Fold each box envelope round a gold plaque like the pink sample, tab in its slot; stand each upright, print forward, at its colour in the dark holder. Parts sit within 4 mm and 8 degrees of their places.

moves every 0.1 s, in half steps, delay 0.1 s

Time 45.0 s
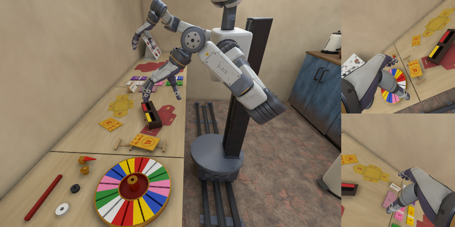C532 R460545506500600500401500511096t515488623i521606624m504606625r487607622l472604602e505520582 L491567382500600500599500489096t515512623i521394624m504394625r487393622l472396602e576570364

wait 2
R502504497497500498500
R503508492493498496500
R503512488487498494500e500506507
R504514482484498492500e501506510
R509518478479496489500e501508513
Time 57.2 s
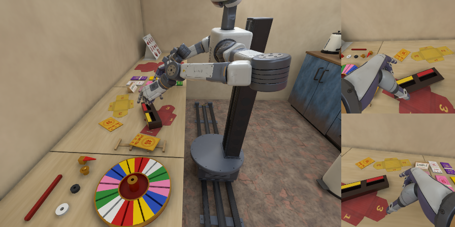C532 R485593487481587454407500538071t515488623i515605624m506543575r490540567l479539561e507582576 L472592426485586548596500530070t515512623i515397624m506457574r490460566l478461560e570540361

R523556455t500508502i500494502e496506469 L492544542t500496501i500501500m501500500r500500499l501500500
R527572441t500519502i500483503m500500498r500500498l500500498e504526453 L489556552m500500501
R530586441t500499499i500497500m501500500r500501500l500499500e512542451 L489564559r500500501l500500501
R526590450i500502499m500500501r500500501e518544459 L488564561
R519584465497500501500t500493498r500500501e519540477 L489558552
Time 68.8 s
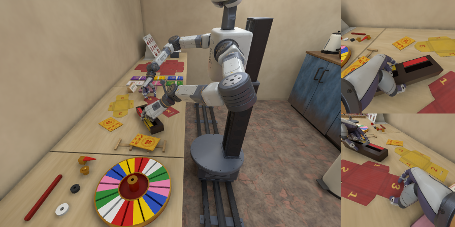C532 R462628507530587460420500440030t518515623i516575618m506545563r490543556l478542551e511557604 L468623434476587543588500548040t515487623i516409626m507455563r490457556l478458551e550556364

R500496500t497486501i499513506m500501507r500498507l501497505 Lt500502500i500498500
R500492500t497483501i499518506m500499510r500498508l501498507 Lt500503501i500496500
R500488500t499485500 Lt500511502i500491499m500501502r500501502l500501501
R500482500t500493500i500508501r500499504l500500503 L499500502t500516501i499491499m500501506r500502505l500502503
R498474499t500498500i500502500m500500502r500500502l500500502 L501490503i499495500m500502507r500504507l501502506
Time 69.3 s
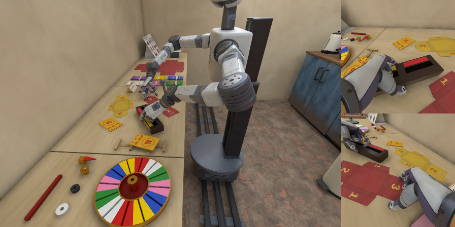C532 R462626507530587460420500440058t515497624i515596625m506543573r490541565l479539558e511555604 L468624434476587543588500548056t516499625i516400625m507456565r490458557l478459552e550556364

R498468499t500501500 L502476501m500501507r500502509l500501504
R501464498r500500501 L500460500m499500505r500500505l500500502
R503466499 L500452500t499501500m499499504r500500503l500500502
R500470500 L500450500r500500501
R498478499 L500456500t500501500
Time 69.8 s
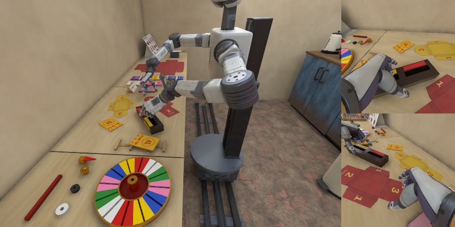C532 R462617507530587460420500440057t515498624i515596625m506544574r490540566l479539560e512551606 L468614434476587543588500548064t515507624i515399625m506456574r490460566l478460557e553553363

R500488500 L500474500l500500501
L500490500l500500501
R500500500
Ll501500501
hold
L481500500500496500500t500494500i500510500l501501501
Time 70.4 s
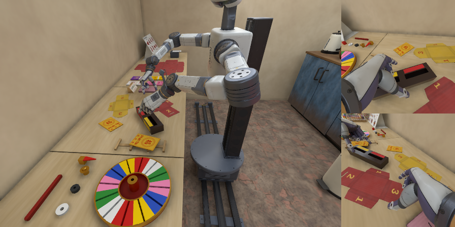C532 R462616507530587460420500440057t515498624i515596625m506544574r490540566l479539560e512550606 L468611434476587543588500548065t515508624i515399625m506456574r490460566l478460559e553551363

L447500498500490500500
L409500495500484500500t500494500i500503499e433536520
L382500492500478500500t500495500i500501499e414544531
Re500496500 L365498494500476500500t500495500i500504500
L362500494500474500500t500488501i500513501m501500498r500499498l500499498
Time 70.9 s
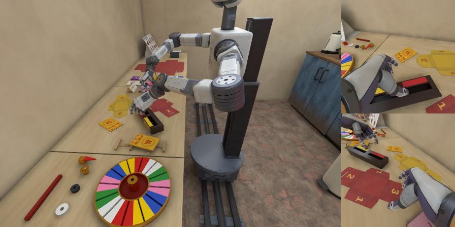C532 R462616507530587460420500440057t515498624i515596625m506544574r490540566l479539560e512550606 L452611433472587541582500557054t515501624i515407625m506456574r490460566l479461560e542558366

L363504492500474500500t500498500i500501500m501500500r500499500l500499500
L366516492500474500500i500497500m500500501l500500501
L386528495499476502500r500500501l500501501
L421544498499480502500
L459540498499488502500
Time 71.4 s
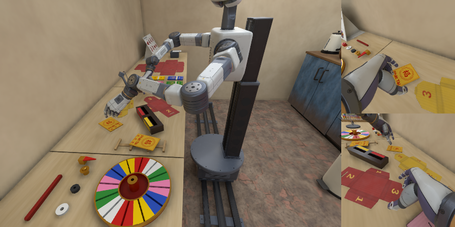C532 R462616507530587460420500440057t515498624i515596625m506544574r490540566l479539560e512550606 L417615432464587534567499574048t516496624i515410625m506456575r490459566l479461560e516570384

L485524498
hold
hold
hold
L501520498502498501500
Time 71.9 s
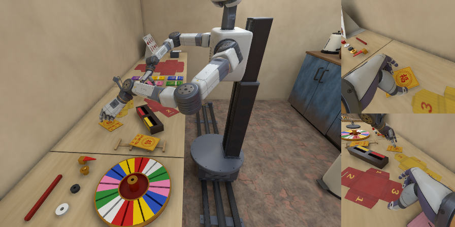C532 R462616507530587460420500440057t515498624i515596625m506544574r490540566l479539560e512550606 L413619431462587532565500576049t515497624i515410625m506456575r490459566l479461560e515572386

L501538498e502510501
L500542500e501510503
L498530499499500502500
L500520500
L502514501
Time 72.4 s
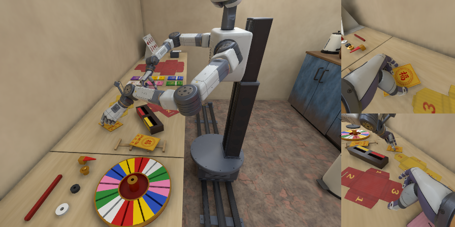C532 R462616507530587460420500440057t515498624i515596625m506544574r490540566l479539560e512550606 L413626431461586532564500577049t515497624i515410625m506456575r490459566l479461560e515574387

L500506500
hold
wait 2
L500502500t500497496i500505493
L500504500t500495492
L500506500i500504492
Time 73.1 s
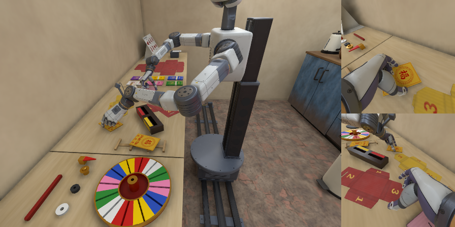C532 R462616507530587460420500440057t515498624i515596625m506544574r490540566l479539560e512550606 L413627431461586532564500577047t516496624i515411625m506456575r490459566l479461560e515575387

L500504500t500497496i500498502
Lt500493500i501508497m500500499r500500499l500500499
Lt500499498i500503496r500501500l500499500
Lt500495498i500505499
L500500500t500489496i500508500m500500497r500500498l500499498
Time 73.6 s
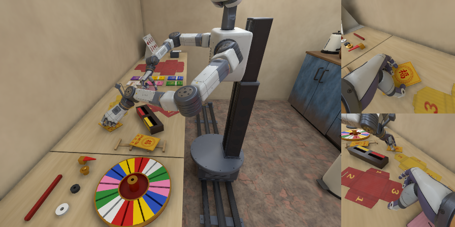C532 R462616507530587460420500440057t515498624i515596625m506544574r490540566l479539560e512550606 L413628431461586532564500577035t516488616i516420616m506456574r490460566l479461559e515575387

L500496500t501482495i502515498r500500497l501500497
L500494500t501487496m500500497l501500497
L500492500t501494498i501505498m500500497r500500497l501499498
L500490500t499515501i498485499m500500503r500500502l500500502
L500484500i498484500r500499503l500501503
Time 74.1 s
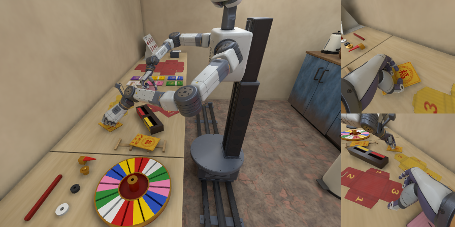C532 R462616507530587460420500440057t515498624i515596625m506544574r490540566l479539560e512550606 L413627431461586532564500577013t516473612i517433614m506456570r490460563l479460556e515575387

L500478500t499514501
L500464500t499506501r500500502
L500456500
L501468498
hold
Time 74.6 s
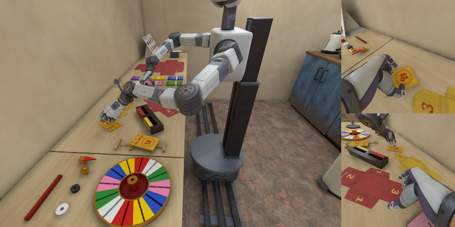C532 R462616507530587460420500440057t515498624i515596625m506544574r490540566l479539560e512550606 L413619431461586532564500577038t515489614i515417614m506456574r491460566l479461559e515572386

hold
L499500502t500500499
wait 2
L498502496t500502503i499496506
L496504495t501506510i500492511
Lt500507511
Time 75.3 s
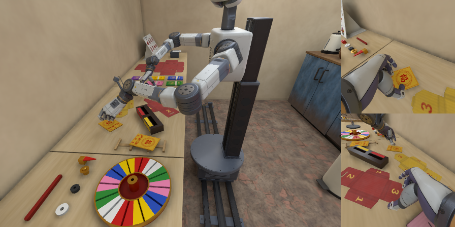C532 R462616507530587460420500440057t515498624i515596625m506544574r490540566l479539560e512550606 L413619431461586532564500577040t515490615i515415618m506456574r491460566l479461559e515572386

hold
Lt500502502
hold
Lt501501500
L500510500500502500500t500501500
